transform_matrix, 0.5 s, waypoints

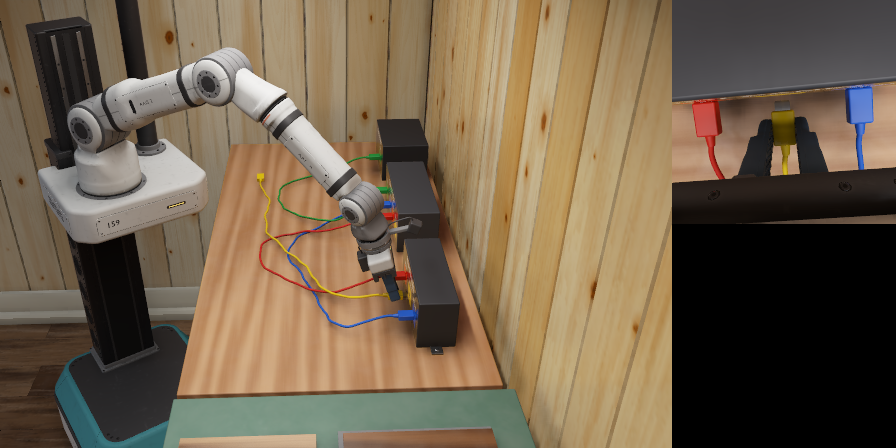R 699 368 56, 17 27 -95, 84 -54 -1, 20. Base. Camera 1619 -412 935, -71 49 -51, 57 82 0
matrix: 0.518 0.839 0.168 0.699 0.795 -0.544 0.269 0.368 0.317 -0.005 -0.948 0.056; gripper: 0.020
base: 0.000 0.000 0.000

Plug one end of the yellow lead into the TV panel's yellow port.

matrix: 0.517 0.839 0.170 0.711 0.794 -0.545 0.270 0.388 0.319 -0.005 -0.948 0.056; gripper: 0.000
